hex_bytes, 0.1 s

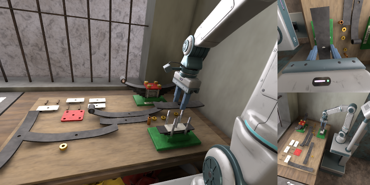R 199 261 474, -1 100 0, -26 0 96, 45. Base. Camera 462, 5 44 90, 99 -11 0

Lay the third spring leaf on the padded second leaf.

7D27EE86B800800800B38800800800
